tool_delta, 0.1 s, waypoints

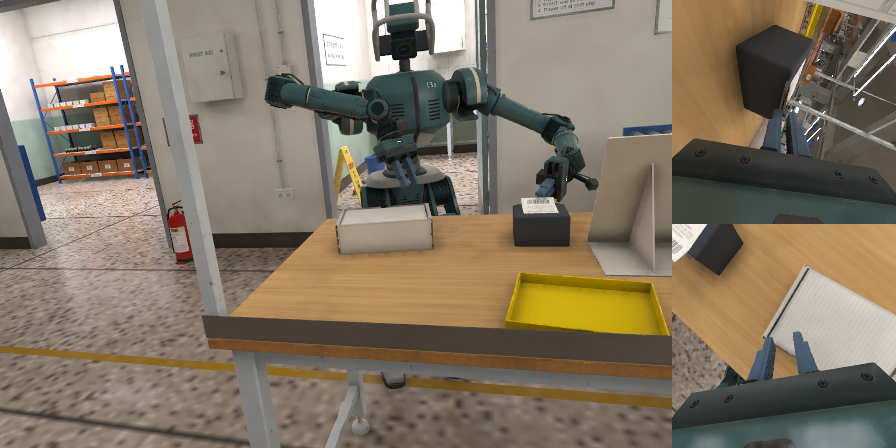R 168 264 1226, 28 90 -33, -80 3 -59, 26. L 494 326 1164, -69 25 -68, -9 -96 -26, 8. Base. Camera 414, -3 28 96, 99 11 0

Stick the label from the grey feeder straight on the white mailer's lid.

R501500500 L499509497500501500492 B500501500
